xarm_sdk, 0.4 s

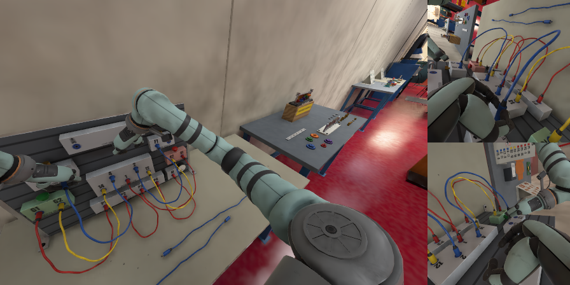R 565 -79 337, 57 -14 -81, 0 99 -17, 13, tips 14 22 91, 14 57 92, 6 37 62. L 584 111 268, 44 14 -89, 4 98 17, 2, tips 19 -28 91, 16 -48 91, 5 -38 53. Base. Head -38 31. Camera 108 -55 638, 64 -52 -57, -61 -79 5
right.set_servo_cartesian([565.0, -79.1, 336.6, -168.3, 34.3, -173.2])
right.set_gripper_position(134)
right.move_thumb(14.3, 21.7, 90.7)
right.move_index(14.1, 57.4, 91.9)
right.move_middle(5.6, 36.5, 62.2)
left.set_servo_cartesian([584.2, 111.5, 268.4, 168.9, 25.0, 172.8])
left.set_gripper_position(17)
left.move_thumb(19.1, -28.4, 90.6)
left.move_index(15.7, -47.5, 91.3)
left.move_middle(5.3, -37.6, 52.9)
base.move(0.0, 0.0, 0.0)
head.move(-37.6, 31.0)

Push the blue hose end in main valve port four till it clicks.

right.set_servo_cartesian([566.0, -80.7, 339.0, -167.7, 34.3, -172.8])
right.set_gripper_position(133)
right.move_thumb(14.3, 21.5, 90.7)
right.move_index(13.8, 57.5, 91.9)
right.move_middle(5.6, 36.5, 62.3)
left.set_servo_cartesian([585.0, 110.6, 268.8, 168.9, 25.1, 172.8])
left.set_gripper_position(0)
left.move_thumb(18.0, -37.5, 85.4)
left.move_index(16.5, -41.2, 88.1)
left.move_middle(5.3, -38.6, 51.9)
